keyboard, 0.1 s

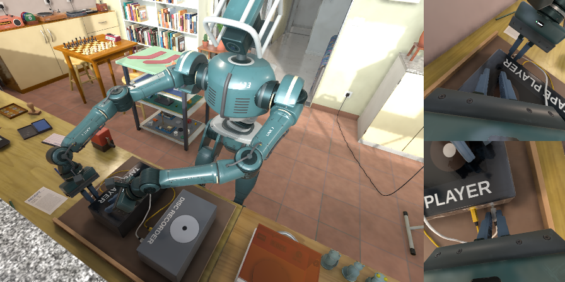R -401 710 447, 37 90 -21, -49 -1 -87, 11. L -312 656 395, -74 68 -1, -1 0 100, 22. Base. Camera 767, 3 66 75, 100 -5 0

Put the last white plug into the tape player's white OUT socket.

R> d3 s2 x11
